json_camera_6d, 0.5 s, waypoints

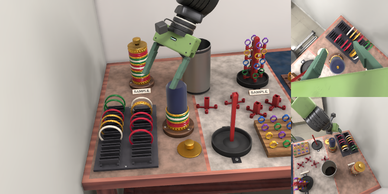R 37 -50 863, -40 89 24, -80 -46 38, 79. Base. Camera 1515, -10 -82 -57
{"arm": {"position": [0.037, -0.050, 0.863], "rotation": [-0.445, 0.037, -0.895, -0.801, -0.463, 0.379], "gripper": 0.079}, "base": [0.000, 0.000, 0.000]}

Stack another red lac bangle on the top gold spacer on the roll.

{"arm": {"position": [-0.004, -0.003, 0.854], "rotation": [-0.319, 0.392, -0.863, -0.932, -0.293, 0.212], "gripper": 0.079}, "base": [0.000, 0.000, 0.000]}
